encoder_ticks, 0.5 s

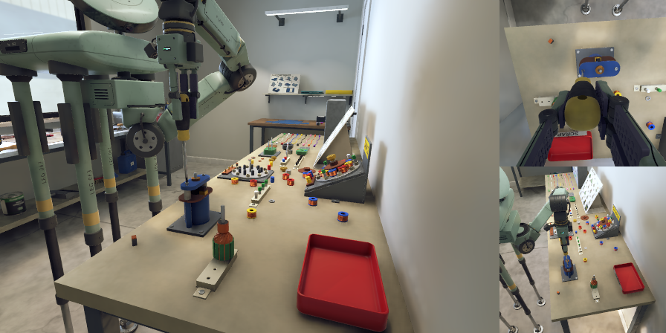R joints -39 122 51 109 45 109 89, 498 -167 290, 0 0 -100, -2 100 0, 31. Torso joints 618. Base. Camera 872 -671 331, -38 89 -26, 92 39 1
1604,3433,2631,3292,2556,3291,3058,31,618,0,0,2048

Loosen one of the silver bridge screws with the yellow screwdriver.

1598,3432,2635,3297,2556,3286,2328,22,618,0,0,2048
